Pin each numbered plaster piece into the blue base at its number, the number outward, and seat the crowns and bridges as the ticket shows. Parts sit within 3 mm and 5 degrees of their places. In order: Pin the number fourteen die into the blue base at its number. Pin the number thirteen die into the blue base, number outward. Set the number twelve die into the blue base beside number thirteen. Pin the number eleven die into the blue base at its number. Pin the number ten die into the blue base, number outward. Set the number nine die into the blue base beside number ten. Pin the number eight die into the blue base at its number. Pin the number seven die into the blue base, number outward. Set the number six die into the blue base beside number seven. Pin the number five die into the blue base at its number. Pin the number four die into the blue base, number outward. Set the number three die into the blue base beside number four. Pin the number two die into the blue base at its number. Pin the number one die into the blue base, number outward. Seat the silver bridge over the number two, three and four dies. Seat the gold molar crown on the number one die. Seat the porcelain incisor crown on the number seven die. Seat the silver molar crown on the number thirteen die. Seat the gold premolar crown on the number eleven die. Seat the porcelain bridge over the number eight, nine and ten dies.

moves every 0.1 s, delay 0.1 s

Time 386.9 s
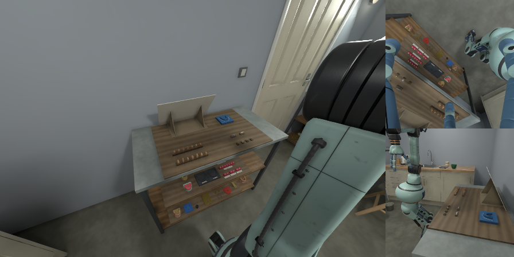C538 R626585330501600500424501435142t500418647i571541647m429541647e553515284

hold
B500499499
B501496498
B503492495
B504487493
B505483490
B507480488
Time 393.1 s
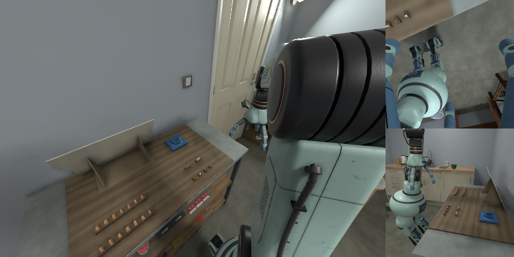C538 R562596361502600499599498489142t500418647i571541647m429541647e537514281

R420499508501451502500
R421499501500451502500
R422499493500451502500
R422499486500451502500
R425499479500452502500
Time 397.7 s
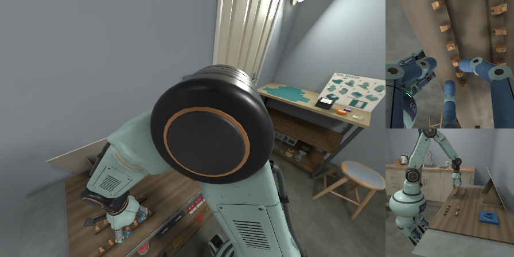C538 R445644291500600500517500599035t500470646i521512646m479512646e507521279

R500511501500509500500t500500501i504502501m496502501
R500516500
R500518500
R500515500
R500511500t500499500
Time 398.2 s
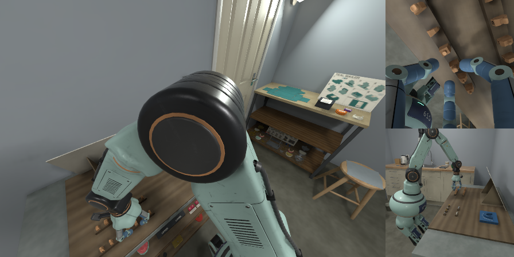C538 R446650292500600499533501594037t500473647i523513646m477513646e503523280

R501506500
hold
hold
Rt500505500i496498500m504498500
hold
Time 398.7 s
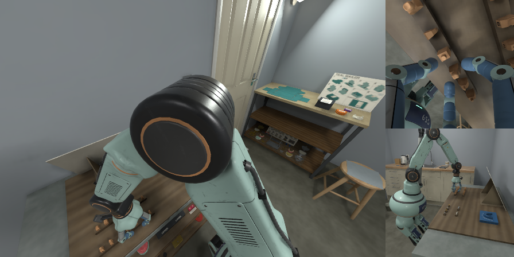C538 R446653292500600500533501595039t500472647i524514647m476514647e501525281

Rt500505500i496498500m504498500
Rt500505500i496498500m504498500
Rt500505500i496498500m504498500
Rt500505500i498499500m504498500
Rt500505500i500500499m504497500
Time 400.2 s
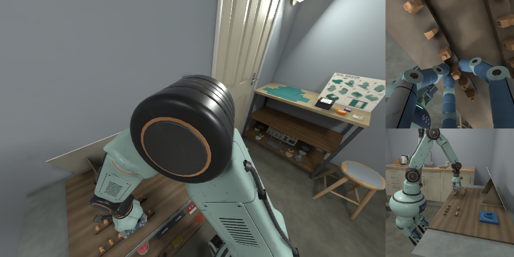C538 R446653292500600500533501595011t500491647i520512647m492504648e501524281

Ri498498499
hold
R500498500
R499496500
R499494500
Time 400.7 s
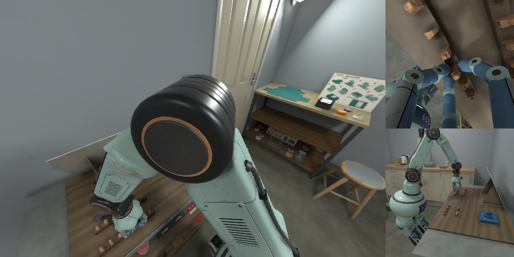C538 R446653292500600500533501595011t500492647i520511647m492504647e501524281

R500494500
R500494500
R500494500i497499499
Rm502499498
hold
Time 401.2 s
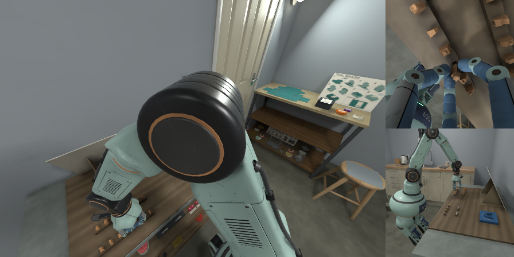C538 R446649292500600500533501595010t500493647i520511647m492505647e503523280

hold
R500493501m502499499
R501486503
R504481510500498500500
R507481521500495500500
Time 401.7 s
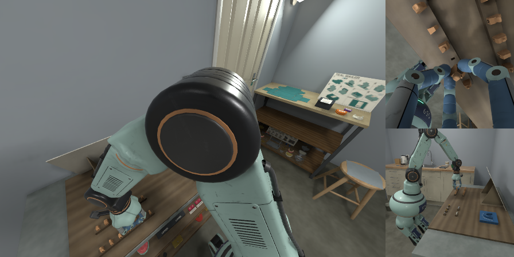C538 R446645293499600500532501595010t500493646i520511647m492505647e506522280

R512487537501491500500
R516495550501487500500
R518499558501485499500
R518500562501484499500
R518500563501484500500
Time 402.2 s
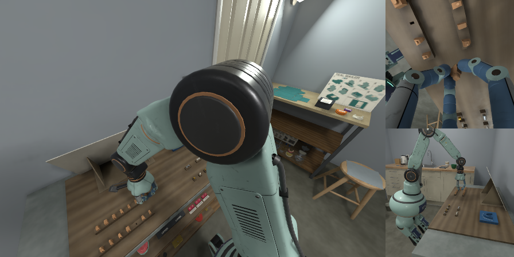C538 R454640318499600500511500599010t500493646i520511647m492505647e511521284

R518500564501484500500
R517501565501484500500
R516501565502484500500
R516501566502483500500
R515501565502484500500
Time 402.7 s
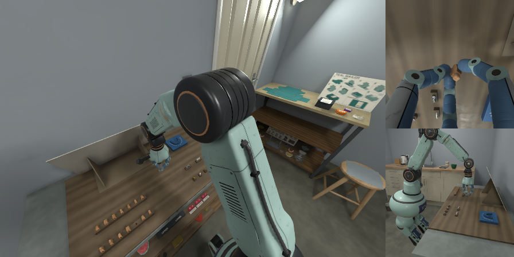C538 R463640353499600501480499598010t500493646i520511647m492505647e510526298

R514501566502484499500
R514501566502484499500
R513501566502484500500
R512501566502484500500
R511501565502484500500
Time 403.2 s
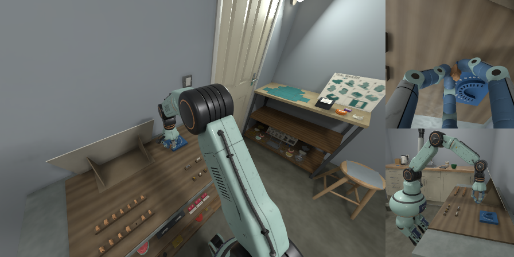C538 R471640390499600502451497587010t500493646i520511647m492505647e509539317

R510501563502484500500
R508501555502486500500
R506501543501490500500
R503501527501494500500
R501501514502497500500
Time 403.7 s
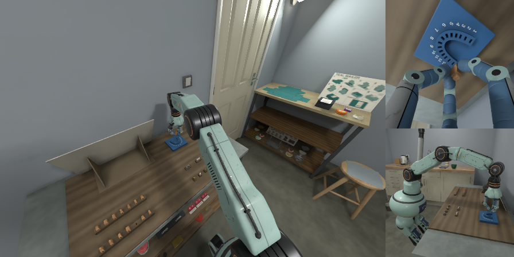C538 R476640418498600503431497572010t500493646i520511647m492505647e509562336

R500500505
hold
hold
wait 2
R501503499
R503507499
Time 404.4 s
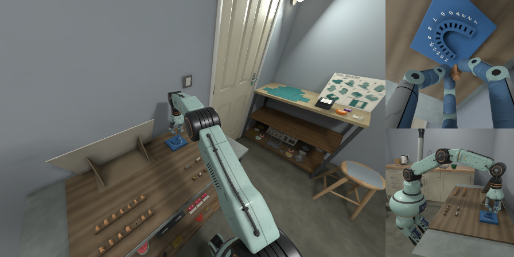C538 R476640421498600505430495571010t500493646i520511647m492505647e509565338

R502509500
R501510500
R500510500
R500509500
R500506500
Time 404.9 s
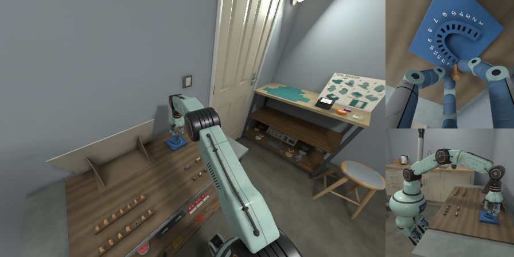C538 R477645421498600505430495571010t500493646i520511647m492505647e509566338

R500504500
R500503500
R500502500
R500503500
R500504500
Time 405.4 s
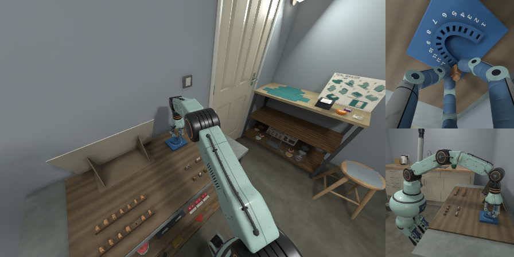C538 R477647421498600505430495571010t500493646i520511647m492505647e509567339

R500504500
R500504500
hold
R500501500
hold
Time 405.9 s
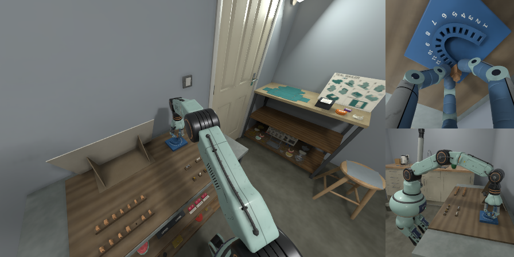C538 R477649421498600505430495571010t500493646i520511647m492505647e509567339

hold
R500502500i499500500m501499500
Rt500499500i499500500m500499500
Rt500497500i502501500m498501500
Rt500495501i504502500m496502500
Rt500484501i509505500m489506500
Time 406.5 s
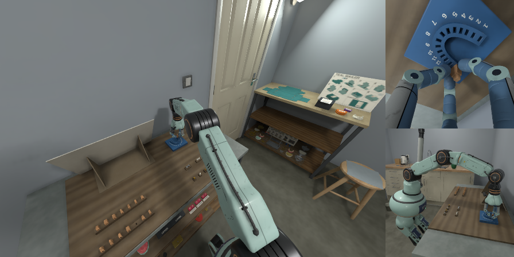C538 R477649421498600505430495571012t500493645i521511647m490505647e509567339

Rt500479501i511507500m486508500
Rt500475500i506504499
R500499500t500485500i499500499
R500492500t500498501i494497500
R500486499500501500500t500504501
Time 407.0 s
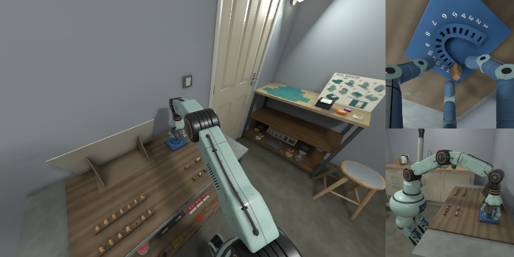C538 R477649421498600505430495571046t500467646i528516646m477513647e509567339

R499481497
R498480490500502500500t500502500
R497488476499505500500t500501500
R494495461499509500500
R490498448499512500500
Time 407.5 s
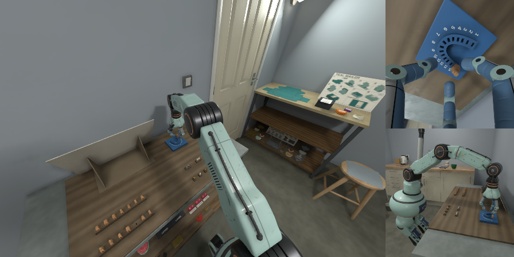C538 R476641413498600504434496575040t500472647i524514647m476514647e509559334

R486499440499514500500
R483499437499514500500
R481499438499514500500
R478500438498515500500
R476500439498515500500
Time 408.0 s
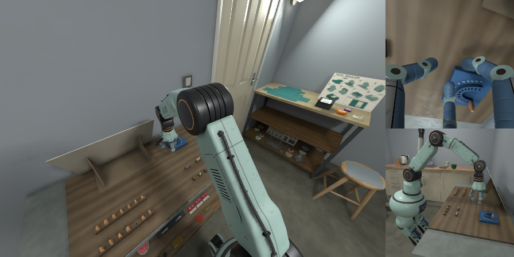C538 R467641380499600504456495590040t500472647i524514647m476514647e508538315

R473500439498515500500
R472500441498514500500
R470500442498514500500
R469499444499514500500
R467500444499515500500
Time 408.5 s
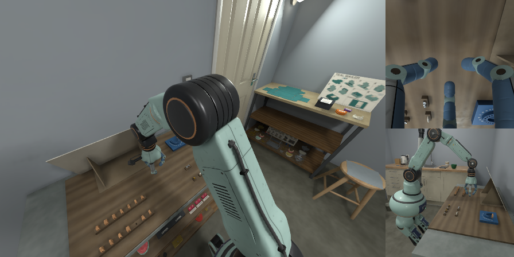C538 R452641347500600503483497599040t500472647i524514647m476514647e505529299

R466500443498515500500
R465500444498515500500
R464500445499515501500
R463500447499514501500
R464501449499514500500
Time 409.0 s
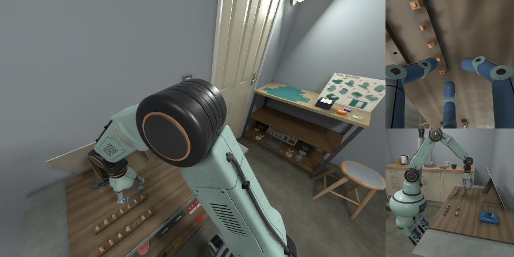C538 R433641316500600502511498599040t500472647i524514647m476514647e499528289

R464502451499514500500
R468504457499512500500
R477510469499508500500
R486517482499505501500
R494521492
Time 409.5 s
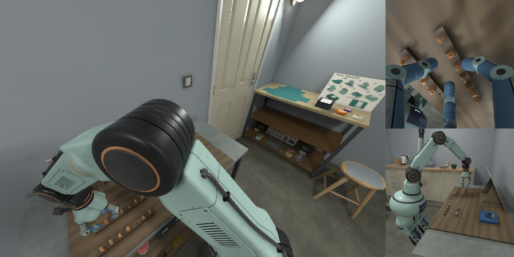C538 R417644294501600501532499595040t500472647i524514647m476514647e488533281

R499521498
R500517500
R500512500
R500506500
hold
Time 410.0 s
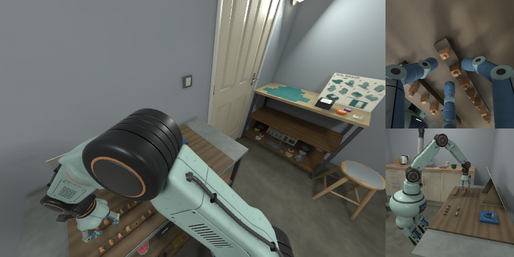C538 R416653292500600500533500594040t500472647i524514647m476514647e483537281

hold
R500499501
Rt500505500i496497500m505497500
hold
Rt500505500i495497500m506497500
Rt500505500i495497500m506497500
Rt500505500i499500500m506497500
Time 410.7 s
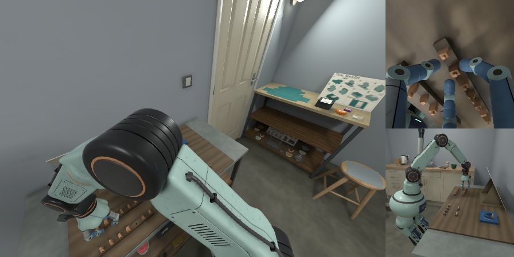C538 R416653292500600500533500594030t500477647i520512647m481511647e483537282

Rt500505500m506497500
Rt500505500m506497499
Rt500505500m506497499
Rt500505500m505497500
Rt500505500m504497500
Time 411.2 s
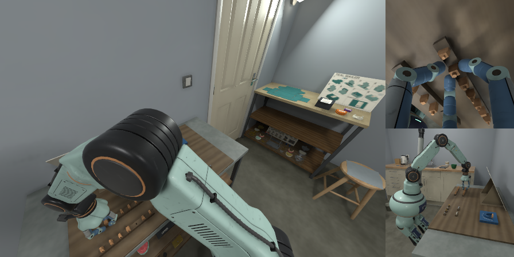C538 R416653292500600500533500594018t500485647i520512647m489507647e483537282

Rt500505500m505497500
Rt500505500m506497499
Rm502500499
Rt500501499i497498499m503499498
Rt500500499
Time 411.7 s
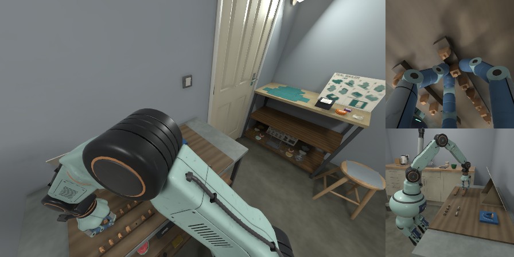C538 R416653292500600500533500594011t500491647i521512647m492504648e483537282

hold
Rm503500499
R500498500
R500496500
R500494500
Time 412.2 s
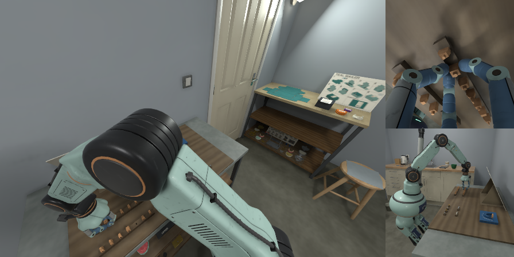C538 R416653292500600500533500594012t500490647i520512647m492503647e483537282

R500493500
R500494500
R500495500
hold
R500499500
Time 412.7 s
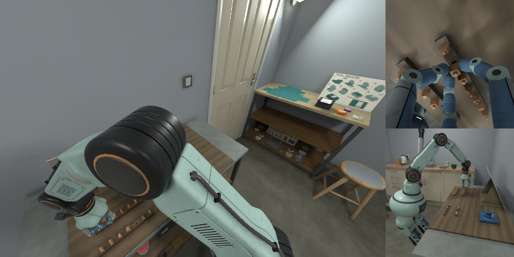C538 R416650292500600500533500594011t500490647i520512647m492503647e485535281

hold
hold
R500494501
R501486502
R507481508500498500500
R514480516500494500500
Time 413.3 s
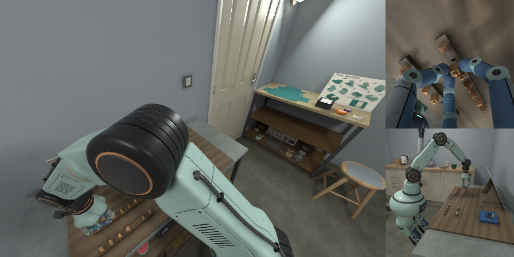C538 R416646293500600500533500594011t500490647i520512647m492503647e486534281

R524485528499489500500
R532493539499486500500
R536498547500484500500
R536499550500482500500
R537500553500481499500
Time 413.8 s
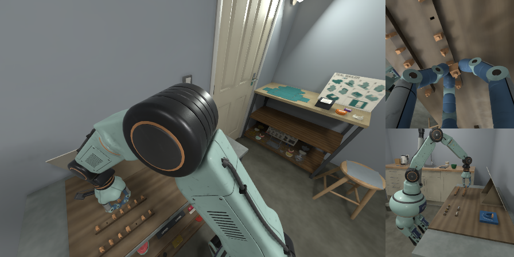C538 R430640310499600500512501599011t500490647i520512647m492503647e497528286

R536500554501482499500
R535500554501482500500
R533500555500482500500
R531500556500482500500
R529501557501481500500
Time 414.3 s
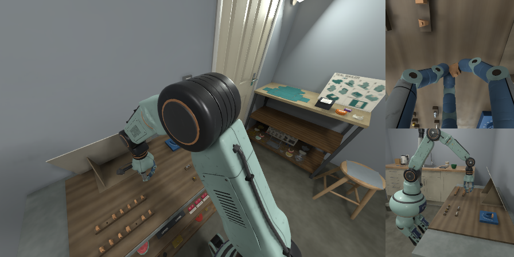C538 R449640340499600499477501597011t500490647i520512647m492503647e505528296

R527501558501481500500
R526500560501482500500
R524500560501482500500
R524501561501481500500
R522501561501481500500
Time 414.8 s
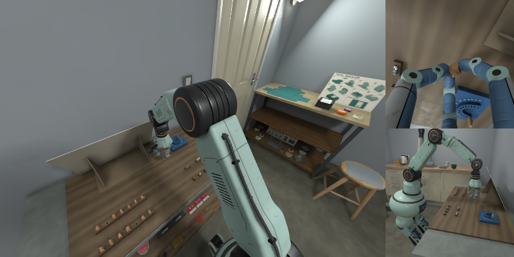C538 R465640373499600499445500583011t500490647i520512647m492503647e507535311

R520501562501482500500
R517501561501482500500
R516501560501482500500
R513501552501485500500
R509501541502489500500
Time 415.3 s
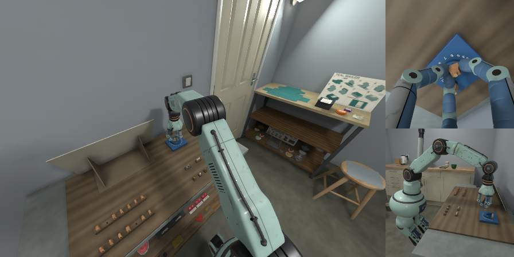C538 R476640406499600499419500559011t500490647i520512647m492503647e509553331

R505501526502493500500
R501500512501496500500
hold
R500500501
R500500500
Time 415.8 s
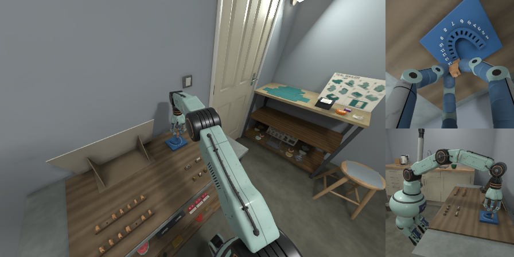C538 R478640419499600500412499548011t500490647i520512647m492503647e510566339

hold
hold
R500503500500500501500
R500507500
R500510500
R500511500
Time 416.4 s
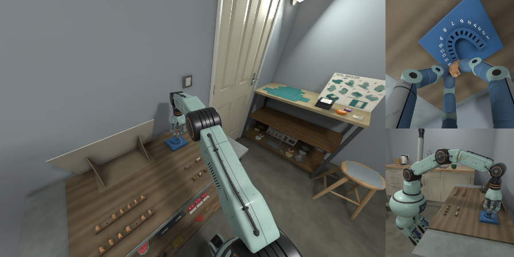C538 R478642419498600500413498548011t500490647i520512647m492503647e510566339

R500509501
R499508501
R499506501
R499505501
R500503501
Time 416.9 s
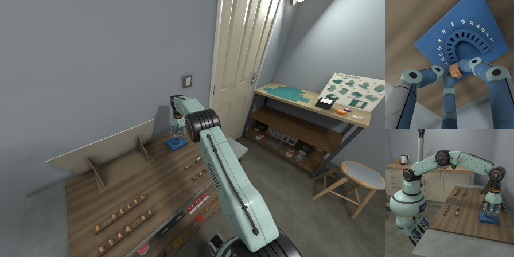C538 R478646419498600500413498548011t500490647i520512647m492503647e510568340

R500502500
R500503500
R500503500
R500504500
R500504500
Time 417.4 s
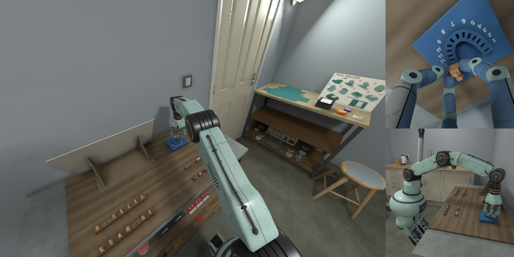C538 R478648420498600500413498548011t500490647i520512647m492503647e510569340

R500503500
hold
hold
hold
Ri498499500m501500500
R500501500i499500500m500499500
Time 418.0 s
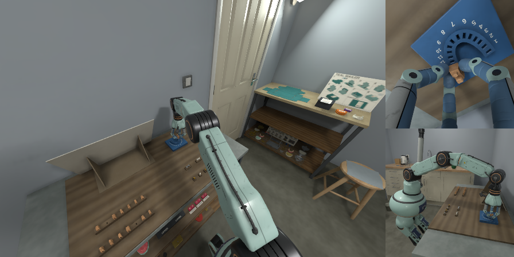C538 R478649420498600500413498548011t500490647i520512647m492503647e509569340

Rt500498500i502501500m498501500
Rt500495500i504502500m496502500
Rt500486500i509505499m487509499
Rt500484500i510506499m484510499
Ri505503500m488508500
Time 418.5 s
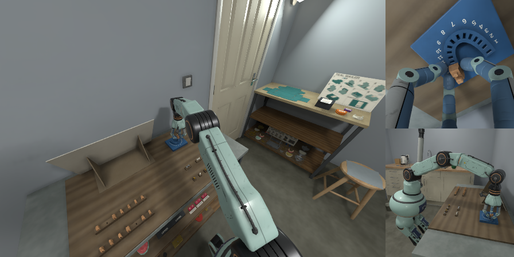C538 R478650420498600500413498548022t500484647i524514647m488506647e509570340

R500496500i499499500
R500490500i494497500m498502500
R500484498
R499480495500501500500
R495483484500505500500
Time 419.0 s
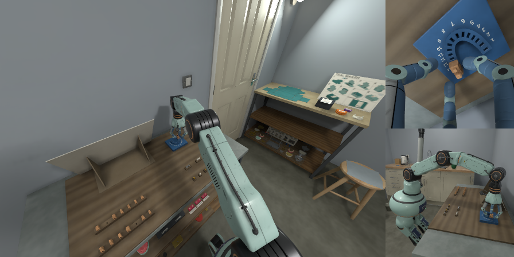C538 R478646419498600500413498548040t500472647i525515647m476514647e510568339

R491491468500509500500
R487497453500512500500
R485499443499515500500
R482499437499518499500
R481499435499519499500
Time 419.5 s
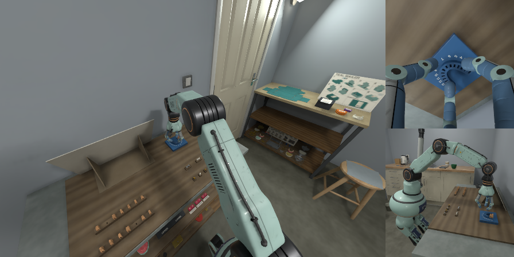C538 R473641400498600501423498564039t500472647i524514647m476514647e508548326

R481499435499518500500
R481499436499517500500
R479500435499518499500
R478500435498518499500
R478500436499518500500
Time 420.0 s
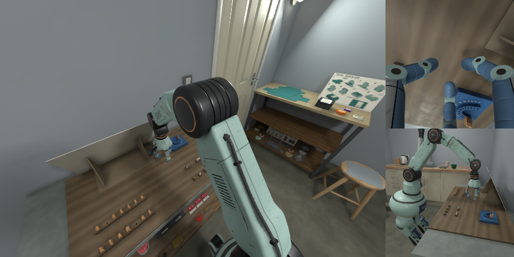C538 R462641364499600501450498586039t500472647i524514647m476514647e507532306

R478499437499518500500
R478499437499518500500
R476500436499519500500
R476500437499518500500
R476500437499518500500
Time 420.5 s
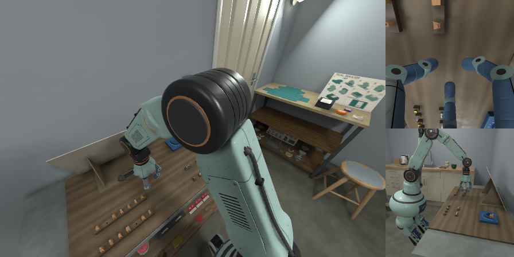C538 R449641328499600501483499598039t500472647i524514647m476514647e507525290

R474500437499518500500
R473500438499518500500
R474501440499518500500
R475501442499517500500
R479504452499514500500
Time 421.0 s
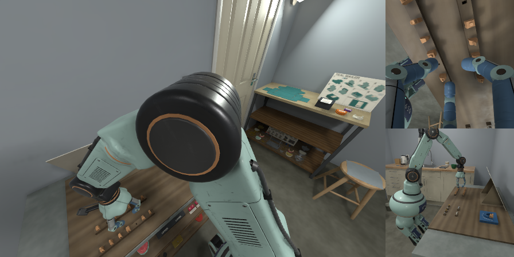C538 R436641294500600501517499599039t500472647i524514647m476514647e502524280

R484511465499511500500
R490518481499506500500
R495522492
R498521498
R500517500
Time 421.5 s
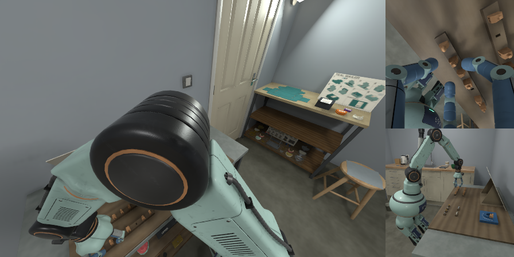C538 R429648277501600501533499594039t500472647i524514647m476514647e493528275

R500511500
hold
hold
hold
Rt500505500i496497500m504497500
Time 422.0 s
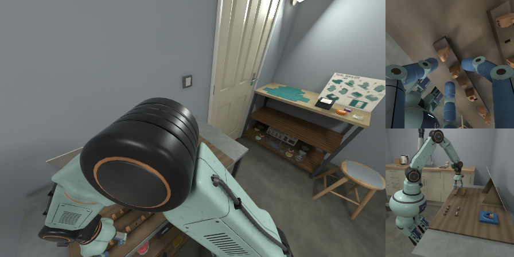C538 R429653277500600500533500594039t500472647i524514647m476514647e490530276

hold
Rt500505500i496497500m504497500
Rt500505500i495497500m505497500
Rt500505500i495498500m505498500
Rt500505500i500500499m505498500
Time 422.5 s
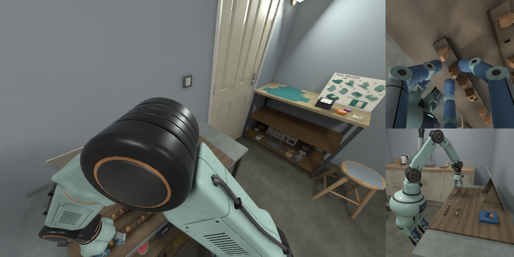C538 R429653277500600500533500594026t500480647i519511647m481510647e490530276

Rt500505500i501500499m505497500
R501501500t500505500m505497500
Rt500505500m505497500
Rt500505500m505497500
Rt500505500i500501500m505497500
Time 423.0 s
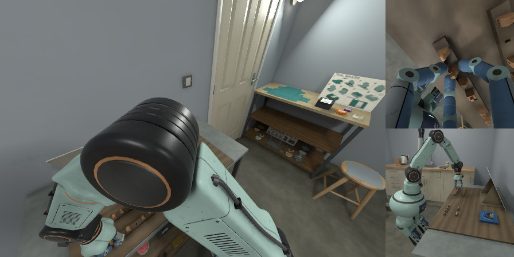C538 R429653277500600500533500594016t500488647i520511646m489507647e490530276

Rt500505500m505497500
Rt500500499m506497499
Rt500501499i498499499m503499498
Rm502500498
hold
